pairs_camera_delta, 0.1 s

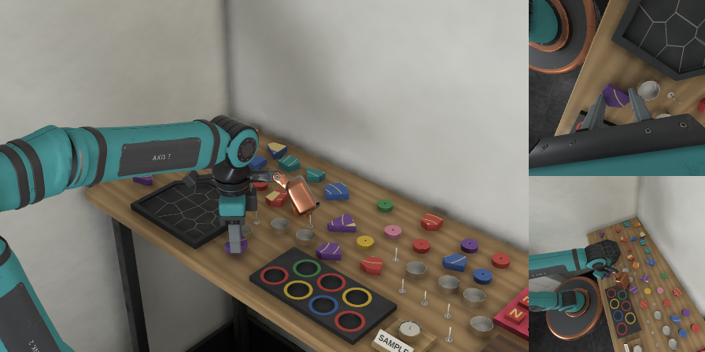R -56 125 1588, 3 84 54, 3 -54 84, 41. Camera 992, -3 -84 -54

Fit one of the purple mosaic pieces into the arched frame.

position x=-11 y=-31 z=+0 rotation rx=-0.1 ry=-0.5 rz=-0.2 grip=-10
